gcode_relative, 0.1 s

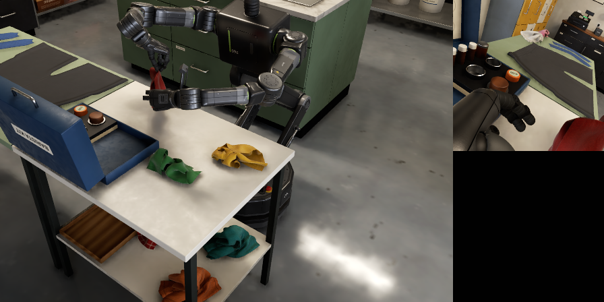R 486 -140 205, 0 0 -100, -91 42 0, 0, tips 14 39 125, 21 46 124, 7 51 126, -10 43 56, -22 41 51. L 589 -41 165, -63 -58 -51, -67 74 -1, 56, tips 15 -11 124, 24 -82 125, 6 -82 125, -10 -40 66, -21 -39 59. Base. Camera 1643 998 1044, -65 -45 -61, -59 81 3

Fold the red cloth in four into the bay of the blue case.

T2 G91 G1 X-0.2 Y-9.4 Z0.5 A1.4 B-1.6 C-1.7 S56.1
